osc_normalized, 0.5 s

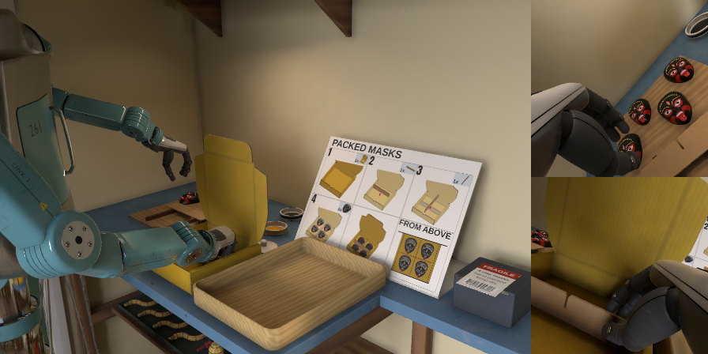R 424 161 41, -2 56 -83, 78 53 34, 12, tips 15 34 124, 24 61 125, 6 60 125. L 333 565 135, 3 18 -98, -81 -57 -13, 26, tips 15 -26 124, 22 -67 125, 4 -67 125. Base. Camera 396 -957 571, 13 95 -29, 99 -14 -3

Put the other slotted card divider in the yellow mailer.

[0.000, 0.000, 0.000, 0.000, 0.000, 0.000, 0.76, 0.000, 0.000, 0.000, 0.000, 0.000, 0.000, 0.000, 0.000, 0.000, 0.018, 0.009, -0.117, 0.003, 0.003, 0.002, 0.19, 0.000, 0.058, -0.001, 0.000, -0.056, 0.000, 0.006, -0.056, 0.000, 0.000, 0.000, 0.000]
